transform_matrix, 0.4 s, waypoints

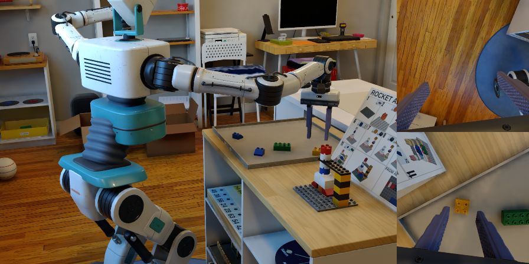R 538 -471 78, -1 0 -100, -43 90 0, 50. L 383 503 238, 0 0 -100, 0 -100 0, 128. Base. Camera -853 -1387 640, 63 71 -32, 74 -67 -3
right matrix: -0.902 -0.431 -0.006 0.538 -0.431 0.902 0.003 -0.471 0.004 0.005 -1.000 0.078; gripper: 0.050
left matrix: 1.000 0.003 0.001 0.383 0.003 -1.000 0.000 0.503 0.001 0.000 -1.000 0.238; gripper: 0.128
base: 0.000 0.000 0.000

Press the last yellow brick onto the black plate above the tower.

right matrix: -0.902 -0.432 -0.003 0.539 -0.432 0.902 0.002 -0.473 0.002 0.003 -1.000 0.071
